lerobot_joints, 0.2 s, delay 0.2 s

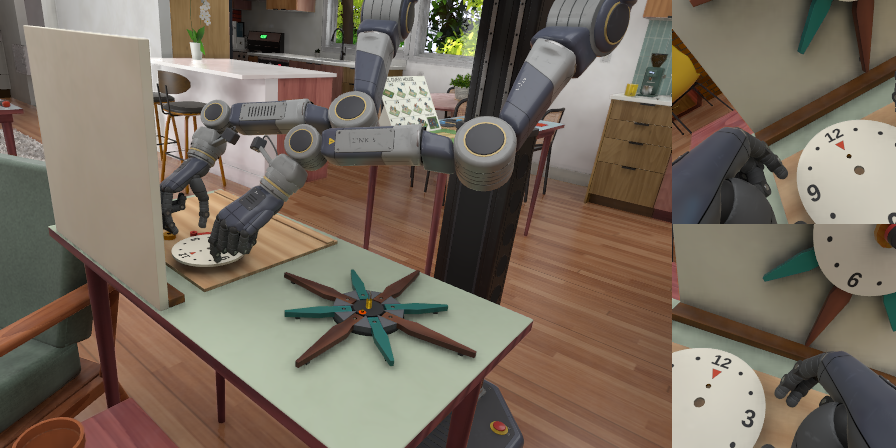R joints -21 47 92 80 -9 -72 -56, 526 -338 832, 3 26 -97, 98 -18 -2, 45, tips 15 17 124, 24 77 125, 6 77 125, -9 40 66, -21 39 59. L joints -15 48 -66 54 11 -55 79, 532 -174 832, 0 -25 -97, -100 4 -1, 29, tips 15 -16 124, 15 -77 126, 7 -44 75, -10 -40 66, -22 -39 60. Torso joints 643. Base. Camera 1006 496 1217, -70 -62 -37, -68 73 6
{"right_j1.pos": -20.9, "right_j2.pos": 47.4, "right_j3.pos": 91.7, "right_j4.pos": 79.8, "right_j5.pos": -9.4, "right_j6.pos": -72.4, "right_j7.pos": -56.4, "right_grip.pos": 47, "right_thumb_x.pos": 15.3, "right_thumb_y.pos": 17.0, "right_thumb_z.pos": 124.1, "right_index_x.pos": 23.8, "right_index_y.pos": 77.2, "right_index_z.pos": 125.3, "right_middle_x.pos": 6.2, "right_middle_y.pos": 77.1, "right_middle_z.pos": 125.3, "right_ring_x.pos": -9.4, "right_ring_y.pos": 40.2, "right_ring_z.pos": 66.1, "right_little_x.pos": -20.9, "right_little_y.pos": 39.0, "right_little_z.pos": 59.5, "left_j1.pos": -14.8, "left_j2.pos": 48.4, "left_j3.pos": -66.4, "left_j4.pos": 54.3, "left_j5.pos": 11.3, "left_j6.pos": -54.9, "left_j7.pos": 79.0, "left_grip.pos": 30, "left_thumb_x.pos": 15.2, "left_thumb_y.pos": -16.5, "left_thumb_z.pos": 124.5, "left_index_x.pos": 15.2, "left_index_y.pos": -77.1, "left_index_z.pos": 125.8, "left_middle_x.pos": 6.5, "left_middle_y.pos": -43.8, "left_middle_z.pos": 74.6, "left_ring_x.pos": -9.9, "left_ring_y.pos": -40.3, "left_ring_z.pos": 66.4, "left_little_x.pos": -21.5, "left_little_y.pos": -39.1, "left_little_z.pos": 60.0, "t1.pos": 643.4, "forward.pos": 0.0, "left.pos": 0.0, "turn_left.pos": 0.0}

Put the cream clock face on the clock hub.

{"right_j1.pos": -20.9, "right_j2.pos": 47.6, "right_j3.pos": 92.8, "right_j4.pos": 78.9, "right_j5.pos": -9.8, "right_j6.pos": -71.0, "right_j7.pos": -56.9, "right_grip.pos": 47, "right_thumb_x.pos": 15.2, "right_thumb_y.pos": 17.4, "right_thumb_z.pos": 124.5, "right_index_x.pos": 23.8, "right_index_y.pos": 77.7, "right_index_z.pos": 125.1, "right_middle_x.pos": 7.0, "right_middle_y.pos": 77.0, "right_middle_z.pos": 125.1, "right_ring_x.pos": -9.4, "right_ring_y.pos": 40.2, "right_ring_z.pos": 66.0, "right_little_x.pos": -20.7, "right_little_y.pos": 39.1, "right_little_z.pos": 59.5, "left_j1.pos": -15.2, "left_j2.pos": 48.1, "left_j3.pos": -66.1, "left_j4.pos": 53.1, "left_j5.pos": 11.5, "left_j6.pos": -53.7, "left_j7.pos": 79.1, "left_grip.pos": 30, "left_thumb_x.pos": 15.3, "left_thumb_y.pos": -16.6, "left_thumb_z.pos": 125.0, "left_index_x.pos": 15.1, "left_index_y.pos": -77.2, "left_index_z.pos": 125.8, "left_middle_x.pos": 6.5, "left_middle_y.pos": -43.8, "left_middle_z.pos": 74.7, "left_ring_x.pos": -10.2, "left_ring_y.pos": -40.7, "left_ring_z.pos": 65.8, "left_little_x.pos": -21.3, "left_little_y.pos": -39.1, "left_little_z.pos": 60.0, "t1.pos": 643.4, "forward.pos": 0.0, "left.pos": 0.0, "turn_left.pos": 0.0}
